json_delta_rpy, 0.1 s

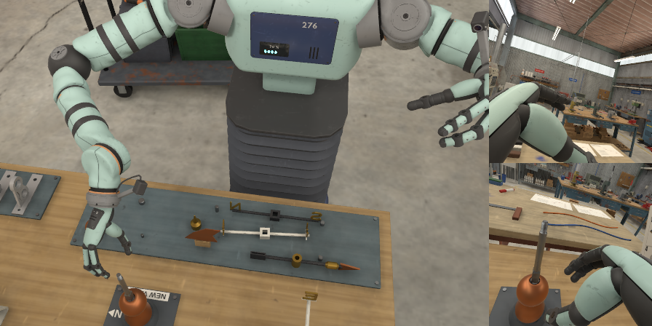R 580 -293 155, 29 39 -87, 87 -48 7, 49, tips 13 9 105, 20 71 106, 5 70 106. L 506 196 565, 34 -89 -29, -88 -20 -42, 81, tips 13 10 103, 18 -89 104, 3 -89 105. Base. Camera 943 23 997, -61 -9 -79, -15 99 0

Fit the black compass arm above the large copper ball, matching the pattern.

{"right": {"position": {"x": -15.2, "y": 14.1, "z": -0.4}, "rotation": {"roll": 0.1, "pitch": 0.1, "yaw": 1.5}, "grip": 0.50, "thumb": {"thumb_x": 0.0, "thumb_y": -3.3, "thumb_z": 0.0}, "index": {"index_x": 0.0, "index_y": 3.9, "index_z": 0.0}}}
